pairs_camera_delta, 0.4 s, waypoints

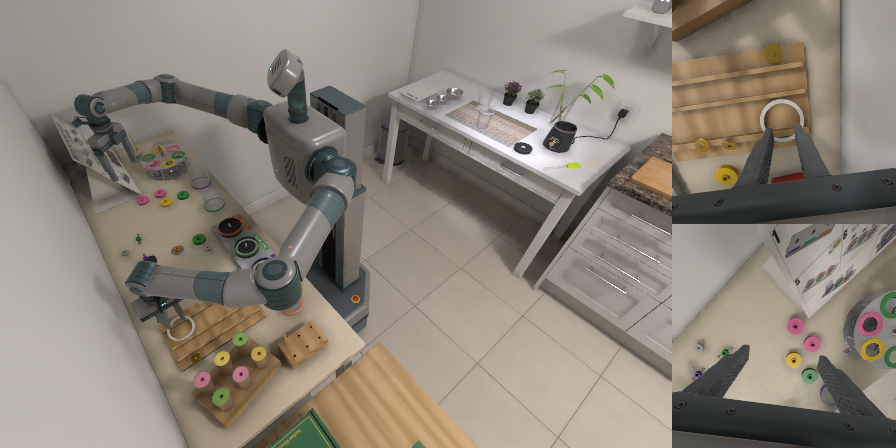R -823 -216 1360, 0 69 72, 22 -71 67, 108. L -493 293 1069, -9 61 79, -78 45 -44, 33. Base. Camera 1048, 0 -69 -72

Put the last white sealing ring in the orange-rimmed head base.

R: position x=+0 y=+0 z=+0 rotation rx=-0.1 ry=+0.0 rz=+0.0 | L: position x=+3 y=+22 z=+23 | base forward=+0 left=+0 turn_left=+0.0
